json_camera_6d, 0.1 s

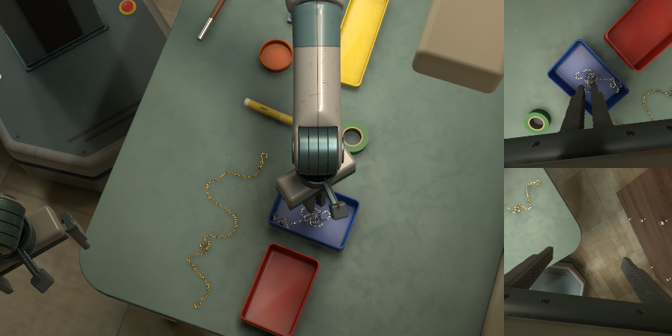R -333 153 1350, 3 31 95, -86 50 -14, 128. L 112 62 1517, 5 34 94, -86 50 -14, 12. Camera 1537, -3 -31 -95
{"right": {"position": [-0.333, 0.153, 1.350], "rotation": [0.516, 0.811, -0.277, -0.856, 0.498, -0.138], "gripper": 0.128}, "left": {"position": [0.112, 0.062, 1.517], "rotation": [0.516, 0.796, -0.318, -0.855, 0.499, -0.139], "gripper": 0.012}}

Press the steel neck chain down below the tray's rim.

{"right": {"position": [-0.333, 0.153, 1.350], "rotation": [0.516, 0.810, -0.278, -0.856, 0.497, -0.138], "gripper": 0.128}, "left": {"position": [0.120, 0.072, 1.534], "rotation": [0.516, 0.796, -0.318, -0.855, 0.499, -0.139], "gripper": 0.000}}
